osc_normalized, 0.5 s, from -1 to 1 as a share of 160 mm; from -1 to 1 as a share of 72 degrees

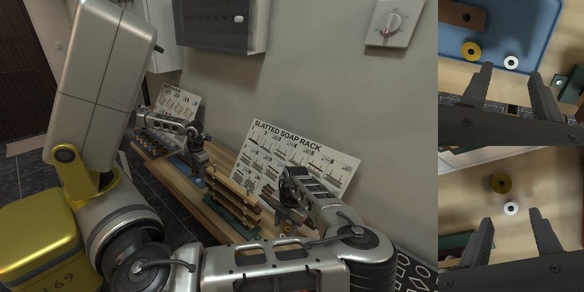R 470 -201 835, 0 0 -100, 1 -100 0, 44. L 422 212 838, 0 -1 -100, 3 -100 1, 44. Base. Camera 22 -416 1425, 55 66 -52, 76 -65 -1

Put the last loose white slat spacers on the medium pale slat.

[0.000, 0.000, -0.132, 0.000, 0.000, 0.000, 0.20, 0.001, 0.003, -0.138, 0.000, 0.000, 0.000, 0.20, 0.000, 0.000, 0.000]
